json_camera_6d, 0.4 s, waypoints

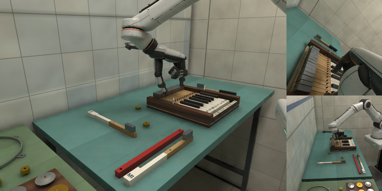R 129 -42 876, 24 93 28, 85 -33 40, 44, tips 21 22 177, 21 111 179, 9 62 105, -14 57 94, -31 55 85. Base. Camera 350, -1 -95 -31
{"arm": {"position": [0.129, -0.042, 0.876], "rotation": [-0.463, -0.143, 0.875, 0.855, -0.334, 0.398], "gripper": 0.044, "thumb": [0.021, 0.022, 0.177], "index": [0.021, 0.111, 0.179], "middle": [0.009, 0.062, 0.105], "ring": [-0.014, 0.057, 0.094], "little": [-0.031, 0.055, 0.085]}, "base": [0.000, 0.000, 0.000]}

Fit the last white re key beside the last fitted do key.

{"arm": {"position": [0.082, -0.011, 0.793], "rotation": [0.012, -0.194, 0.981, 0.980, -0.193, -0.050], "gripper": 0.044, "thumb": [0.021, 0.022, 0.177], "index": [0.021, 0.111, 0.179], "middle": [0.009, 0.062, 0.106], "ring": [-0.014, 0.057, 0.094], "little": [-0.030, 0.056, 0.084]}, "base": [0.000, 0.000, 0.000]}
